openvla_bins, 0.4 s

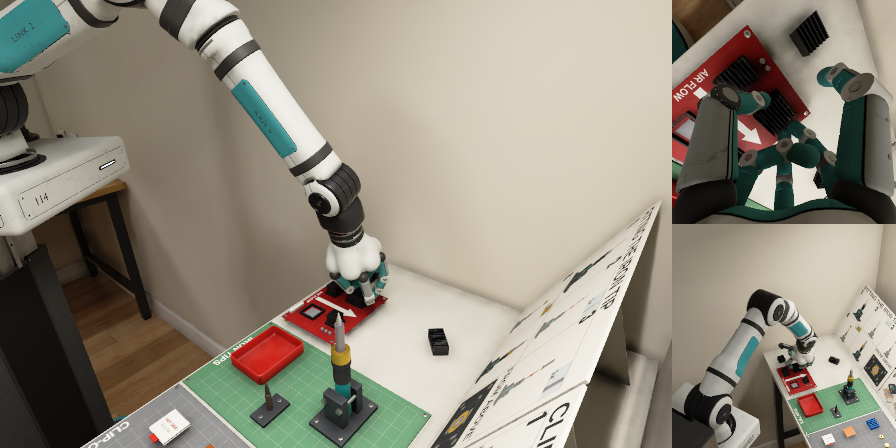R 57 134 811, 25 75 61, 76 24 -61, 27, tips 0 -39 146, 66 -21 147, 7 11 147, -7 11 147, 20 7 93. Base. Camera 1324, -5 -90 -42

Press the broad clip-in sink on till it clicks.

128 128 128 128 128 128 80 128 105 129 128 128 128 135 139 131 121 139 131 128 128 128 128 128 128
